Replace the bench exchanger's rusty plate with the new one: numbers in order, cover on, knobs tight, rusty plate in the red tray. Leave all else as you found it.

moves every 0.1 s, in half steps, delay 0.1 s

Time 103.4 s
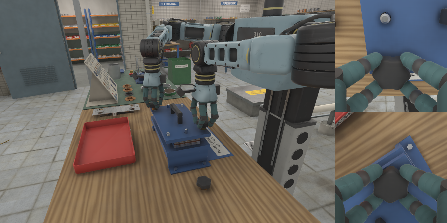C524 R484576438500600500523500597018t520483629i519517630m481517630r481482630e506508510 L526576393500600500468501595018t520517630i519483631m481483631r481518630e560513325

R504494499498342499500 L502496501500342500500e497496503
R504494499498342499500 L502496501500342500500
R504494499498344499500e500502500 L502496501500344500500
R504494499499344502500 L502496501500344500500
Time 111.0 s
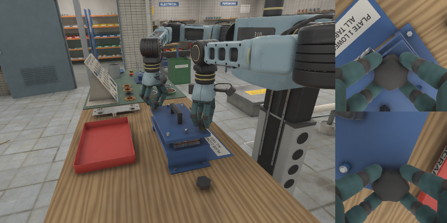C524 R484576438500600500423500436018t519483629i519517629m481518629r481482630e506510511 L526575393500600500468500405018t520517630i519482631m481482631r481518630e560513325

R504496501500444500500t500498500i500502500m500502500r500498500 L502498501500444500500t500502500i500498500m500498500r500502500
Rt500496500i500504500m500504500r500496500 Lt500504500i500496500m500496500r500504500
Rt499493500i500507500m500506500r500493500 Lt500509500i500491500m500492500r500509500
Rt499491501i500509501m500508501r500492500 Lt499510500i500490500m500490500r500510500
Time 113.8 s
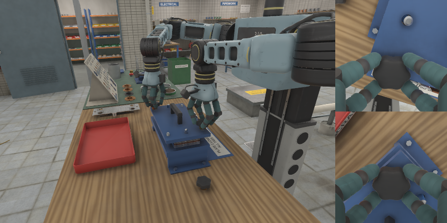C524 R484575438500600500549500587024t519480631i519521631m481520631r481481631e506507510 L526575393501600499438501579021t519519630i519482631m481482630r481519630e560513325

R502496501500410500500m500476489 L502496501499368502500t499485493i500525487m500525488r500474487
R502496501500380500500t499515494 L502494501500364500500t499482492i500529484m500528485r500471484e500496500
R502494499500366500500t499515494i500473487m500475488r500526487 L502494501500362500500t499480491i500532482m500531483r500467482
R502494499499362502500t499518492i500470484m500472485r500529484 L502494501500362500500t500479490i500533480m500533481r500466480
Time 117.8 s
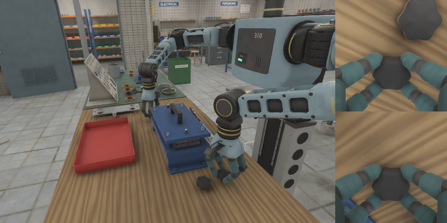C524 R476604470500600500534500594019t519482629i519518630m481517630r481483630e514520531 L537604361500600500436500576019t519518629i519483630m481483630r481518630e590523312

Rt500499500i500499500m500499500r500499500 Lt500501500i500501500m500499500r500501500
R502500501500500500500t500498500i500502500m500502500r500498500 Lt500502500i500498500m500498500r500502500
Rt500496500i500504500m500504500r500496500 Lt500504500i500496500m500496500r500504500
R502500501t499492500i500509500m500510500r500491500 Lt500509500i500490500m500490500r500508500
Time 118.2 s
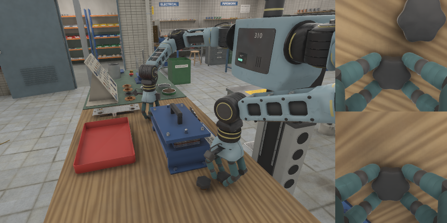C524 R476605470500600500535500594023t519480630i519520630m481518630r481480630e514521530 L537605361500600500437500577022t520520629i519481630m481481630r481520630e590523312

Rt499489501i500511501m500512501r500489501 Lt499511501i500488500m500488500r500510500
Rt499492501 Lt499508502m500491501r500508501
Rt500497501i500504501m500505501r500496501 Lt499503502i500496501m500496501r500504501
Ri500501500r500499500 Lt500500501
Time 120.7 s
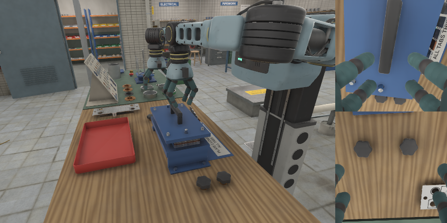C524 R486568476500600500403500477103t519441631i519559631m481559631r481441631e524510542 L507564411501600499594499535036t519526631i519474631m481474631r481525631e545507342

L488558524t500494500i500506500m500505500r500494500
L496540507
Lm500505500r500494500
Lt500494500i500506500m500505500r500494500
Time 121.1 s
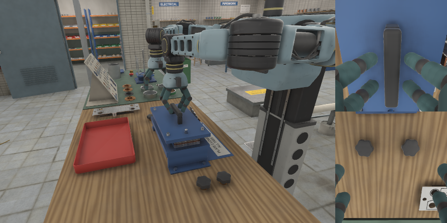C524 R487568476501600500403500475103t519441631i519559631m481559631r481441631e524510542 L504572415500600499597500525027t519521631i519478631m481478631r481521631e541512349

L502502499502500501500t500494500i500506500m500505500r500494500
Lt500494500i500506500m500505500r500494500
Lt500499500i500506500m500505500r500497500
Li500506500m500505500r500500499
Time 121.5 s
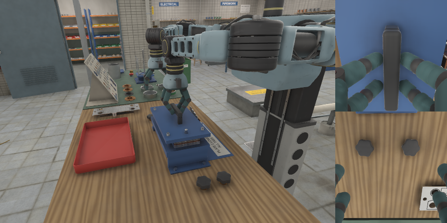C524 R487568476501600500403501475103t519441631i519559631m481559631r481441631e524510542 L505573416500600500597500525016t519516632i519484631m481483631r481516632e541512349

Li500501499m500505500
Lt500492497i500509496m500508497r500489496
Lt500482492i500522488m500521489r500474488
Lt500474486i500534479m500532479r500462478
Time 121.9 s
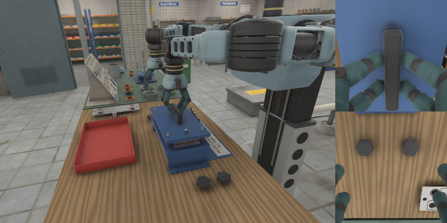C524 R487568476501600500403501475103t519441631i519559631m481559631r481441631e524510542 L504573416500600500597500525014t519516631i519486631m481486631r481516631e541512348

L502496499t500473486i500536477m500535477r500461476
L502482499
L502466499i500536476r500463476
L502446499t500475487
L504434499m500535477
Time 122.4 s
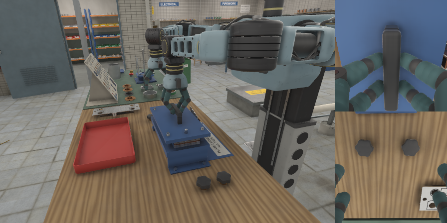C524 R486568476501600500403501475103t519441631i519559631m481559631r481441631e524510542 L504572415501600500597500525011t519514630i519487631m481487631r481514631e541512348

L504444499
L504454499
hold
hold
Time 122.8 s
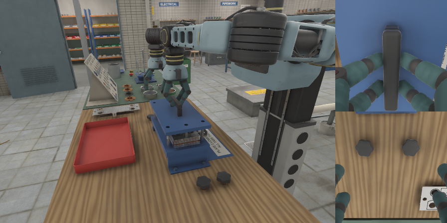C524 R487568476501600500403501475103t519441631i519559631m481559631r481441631e524510542 L505565415500600500597500525011t519514630i519487631m481487631r481514631e541509348

hold
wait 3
R507496498
hold
hold
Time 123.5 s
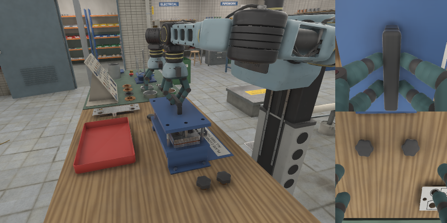C524 R487568476501600500403501475103t519441631i519559631m481559631r481441631e524510542 L504563415500600500597500525011t519514630i519487631m481487631r481514631e541508348

hold
hold
L502478486
L501468465
L497470423
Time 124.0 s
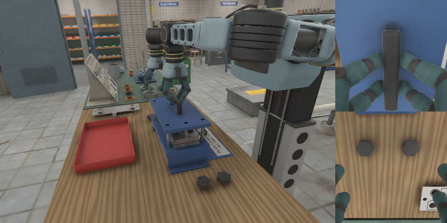C524 R487567475501600500403501475103t519441631i519559631m481559631r481441631e524510542 L504563415500600500597500525011t519514630i519487631m481487631r481514631e541508348

L495478383e548494428
L493486351e564498413
L493490337e575504410
L492492331e577508419
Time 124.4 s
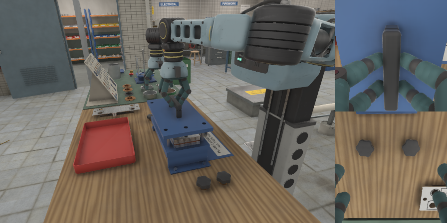C524 R487567475501600500403501475103t519441631i519559631m481559631r481441631e524510542 L503560400500600500597500525011t519514630i519487631m481487631r481514631e548508337

L492492331m500535476e579508428
L493492331e573506441
L492490331e569508450
L491490330e564506459
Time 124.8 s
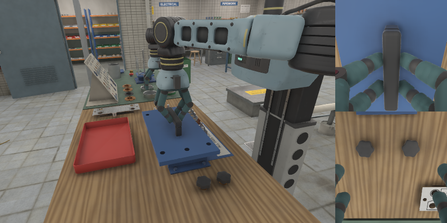C524 R487567475501600500403501475103t519441631i519559631m481559631r481441631e524510543 L501561372500600501597500525011t519514630i519487631m481487631r481514631e561509325

L491492330e554504469
L491508334e543510476
L493530345e531514483
L495570377e517526490
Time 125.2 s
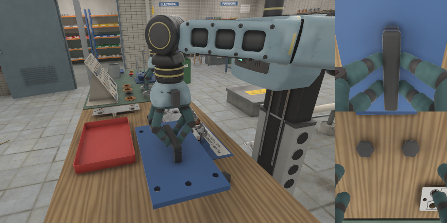C524 R487567475501600500403501475103t519441631i519559631m481559631r481441631e524510543 L499561345500600501597500525011t519514630i519487631m481487631r481514631e571511318

L496606412e505534495
L499632450
L502640478
L503620495
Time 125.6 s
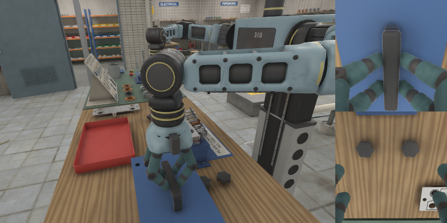C524 R487567475501600500403501475103t519441631i519559631m481559631r481441631e524510543 L498577328501600501597499525011t519514630i519487631m481487631r481514631e574516317

L503592503
L503560505
L502538507
L503518505
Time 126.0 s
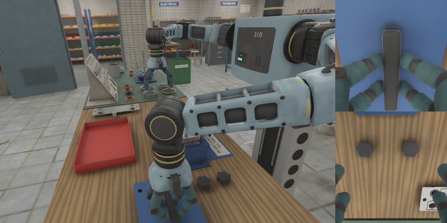C524 R487567475501600500403501475103t519441631i519559631m481559631r481441631e524510543 L498596326501600500597499525011t519514630i519487631m481487631r481514631e572522318

hold
hold
hold
hold
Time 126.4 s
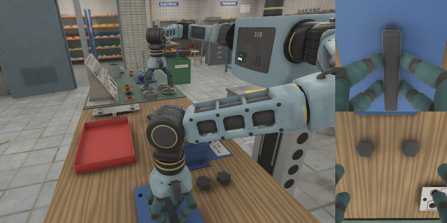C524 R487567475501600500403501475103t519441631i519559631m481559631r481441631e524510543 L498599327500600500597500525011t519514630i519487631m481487631r481514631e572523318

L501500502t500487494i500520490m500519490r500479490
Lt500499500i500499500m500499500r500499500
Lt500502500i500498500m500498500r500502500
Lt500504500i500496500m500496500r500504500
Lt500508500i500493500m500493500r500508500
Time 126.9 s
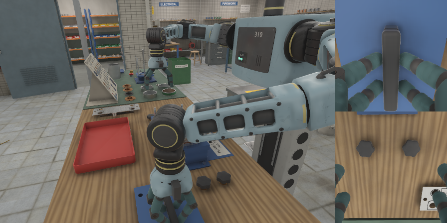C524 R487567475501600500403501475103t519441631i519559631m481559631r481441631e524510542 L498599327500600500597500525016t519516631i519484631m481484631r481516631e571523318

Lt500508500i500492500m500492500r500508500
Lt500505500i500495500m500495500r500505500
Lt500501500
L504486501t500510501i500489500m500489500r500511500
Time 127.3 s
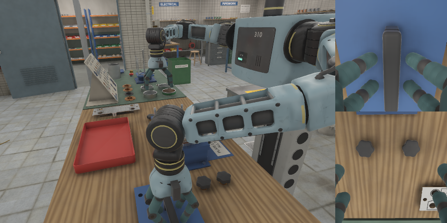C524 R487567475501600500403501475103t519441631i519559631m481559631r481441631e524510542 L498599327500600500597500525030t519523631i519477631m481477631r481523631e571523318

L502466501t500522501i500477500m500477500r500523500
L502430501t500533500i500467500m500467500r500533500
L502392501t500527499i500471499m500471499r500529499
L506368518i500481499m500481499
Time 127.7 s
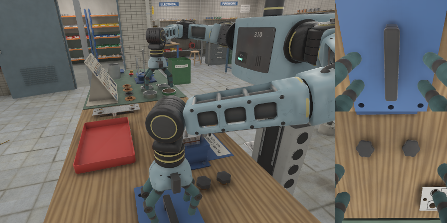C524 R487567475501600500403501475103t519441631i519559631m481559631r481441631e524510542 L498592327500600500597500525079t519549632i519454632m481454632r481546632e572522318

L510366550
L514390588e495462503
L519430627i500499500m500499500r500501500e481472510
L522466653e469478517
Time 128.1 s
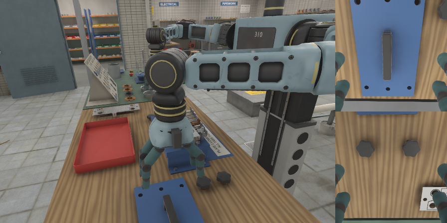C524 R487567475501600500403501475103t519441631i519559631m481559631r481441631e524510542 L499573335499600500597501525102t519559631i519441631m481441631r481559631e574516317

Re499496498 L523486665e455490523
L525496672e444496531
L525498672e434498541
L527500674e427498549
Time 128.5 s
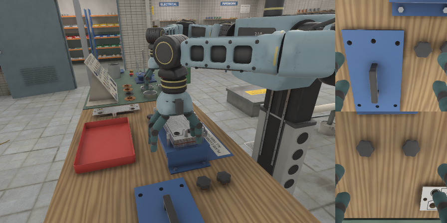C524 R487567475501600500403501475103t519441631i519559631m481559631r481441631e524510542 L502570361500600499597500525102t519559631i519440631m481440631r481560631e568513320

L527500674e420496562
L526500668e420494570
L525500657
L520502629
